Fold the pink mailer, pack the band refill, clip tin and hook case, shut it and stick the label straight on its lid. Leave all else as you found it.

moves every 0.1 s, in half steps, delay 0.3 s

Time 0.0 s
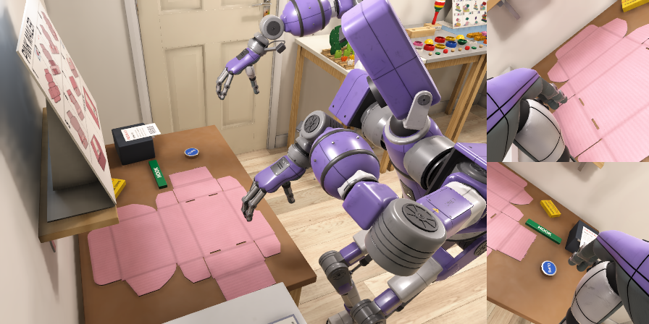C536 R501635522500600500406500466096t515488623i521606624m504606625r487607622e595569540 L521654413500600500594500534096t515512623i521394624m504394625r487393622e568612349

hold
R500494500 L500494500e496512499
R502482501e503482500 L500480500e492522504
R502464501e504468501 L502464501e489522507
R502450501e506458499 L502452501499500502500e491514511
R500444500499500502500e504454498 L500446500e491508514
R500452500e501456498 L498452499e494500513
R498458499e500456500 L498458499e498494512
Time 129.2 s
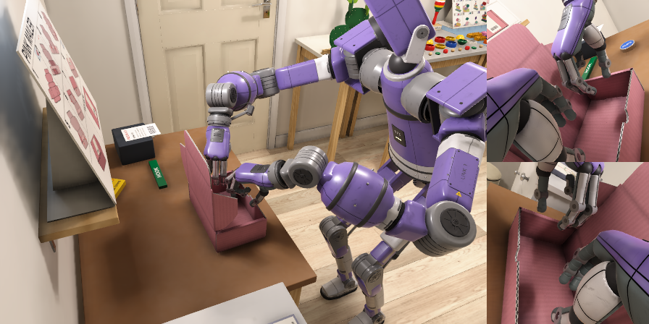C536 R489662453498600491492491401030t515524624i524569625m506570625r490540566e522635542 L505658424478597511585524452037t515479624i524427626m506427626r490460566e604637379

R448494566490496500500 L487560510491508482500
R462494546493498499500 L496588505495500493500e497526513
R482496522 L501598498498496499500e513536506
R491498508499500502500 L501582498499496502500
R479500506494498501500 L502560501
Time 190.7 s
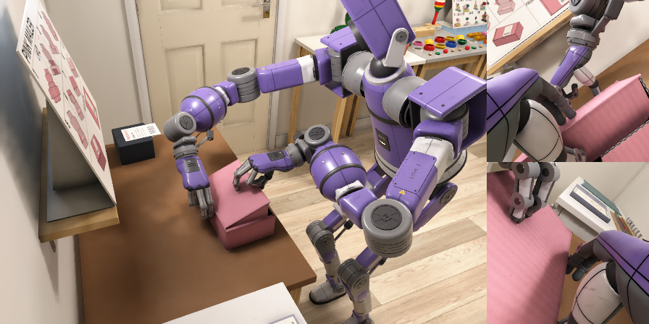C536 R479674431507598481535479409065t516507624i524586625m506586626r490540566e505627521 L508663439455588487585547525040t515480625i524426626m507425626r490459566e578639381

L503508503512494463500t500492498m500507498
L502510501511498465500t500491498m500507499
L498510499512500466500
L496510499514500465500t500492499
L494512498513500469500i500503500m501500501e489492507
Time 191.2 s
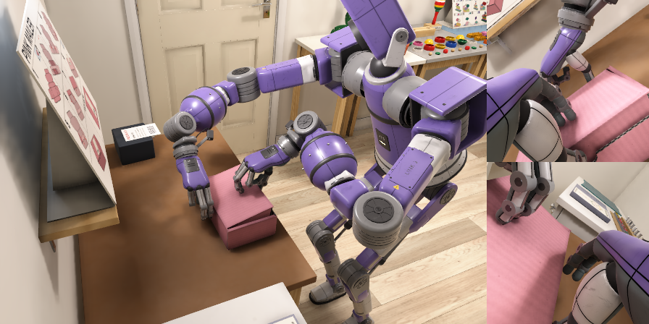C536 R479674431507598481535479409065t516507624i524586625m506586626r490540566e505627521 L510664440479598492591522534039t515482624i524428625m506427624r490459566e572637384

L496512499507500479500t500498500i500501500m501496501e493494502
L500510500t500504501m500495501
Lt500506501i500499500
L502506501501500498500m500496501
Li500498501
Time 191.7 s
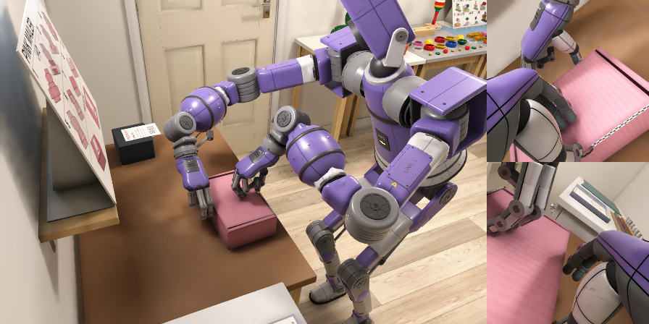C536 R479674431507598481535479409065t516507624i524586625m506586626r490540566e505627521 L510666440505600502594494535027t515473623i523431625m506431625r490459566e570635385

Lm500496501
R500492500 L504498501499502502500i501497501
R498472499498502499500 L512480502497502503500m500496501
R491448508496506499500t499506500i500494500m500495499 L513466497498508506500t500504500i501494500m500495500
R476430529491516498500t499511500i500489500m500489499 L505470488499520504500i500496500m500498500
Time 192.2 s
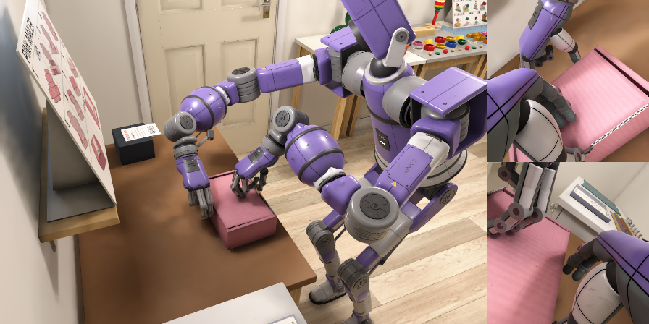C536 R479674431507598481535479409065t516507624i524586625m506586626r490540566e505627521 L511666441506600503593493535035t515479624i523430625m506428625r490459566e570635385

R464430550485524496500t500512500i500487500m500488500 L494482479500532503500
R457444565483530496500t500511500i500488500m500488500 L488492474499540502500
R462464572481532495500t500510500i500495500m500496500e512496595 L484494472499540502500
R466478579480534496500t500502500i500495500m500495500 L484496472499540502500
R475492581478534498500t500503500i500498500 L484496472502540501500
